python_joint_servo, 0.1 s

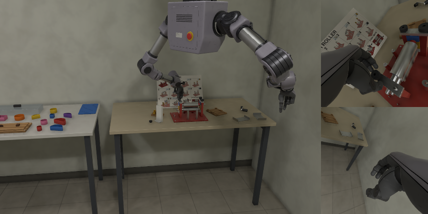R joints -45 62 126 27 -33 25, 321 -385 312, 0 0 -100, 94 34 0, 36, tips 15 21 125, 23 72 126, 5 72 125, -11 40 66, -27 38 59. L joints -29 26 97 -5 -39 51, 301 456 165, 0 -2 -100, -88 -48 1, 35, tips 15 -22 124, 23 -72 125, 5 -72 125, -11 -40 66, -27 -38 59. Torso joints 762. Base. Camera -1059 -1083 822, 57 75 -34, 80 -60 0
right.servo_j([-0.784, 1.080, 2.196, 0.465, -0.570, 0.430])
right.gripper.move(0.036)
right.move_thumb(0.015, 0.021, 0.125)
right.move_index(0.023, 0.072, 0.126)
right.move_middle(0.005, 0.072, 0.125)
right.move_ring(-0.011, 0.040, 0.066)
right.move_little(-0.027, 0.038, 0.059)
left.servo_j([-0.512, 0.447, 1.692, -0.091, -0.673, 0.890])
left.gripper.move(0.035)
left.move_thumb(0.015, -0.022, 0.124)
left.move_index(0.023, -0.072, 0.125)
left.move_middle(0.005, -0.072, 0.125)
left.move_ring(-0.011, -0.040, 0.066)
left.move_little(-0.027, -0.038, 0.059)
torso.move(0.762)
base.move(0.000, 0.000, 0.000)

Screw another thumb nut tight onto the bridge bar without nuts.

right.servo_j([-0.783, 1.079, 2.196, 0.468, -0.570, 0.428])
right.move_ring(-0.012, 0.040, 0.066)
left.servo_j([-0.400, 0.300, 1.647, -0.375, -1.004, 1.354])
left.move_middle(0.005, -0.071, 0.125)
left.move_ring(-0.012, -0.040, 0.065)
